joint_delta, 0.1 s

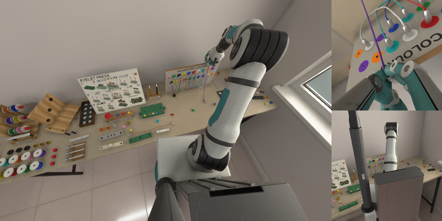R joints 22 33 83 12 50 -39, 697 -211 271, 30 5 -95, 94 18 30, 29, tips 0 28 100, 7 -1 144, 12 14 146, -12 16 147, -8 -1 145. Torso joints 709. Base. Camera 8 180 837, 48 -4 -88, -8 -100 0

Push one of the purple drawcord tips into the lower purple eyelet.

R505484515507499491501t500500501i482504486m499505500r501501499l519502487 B500500500
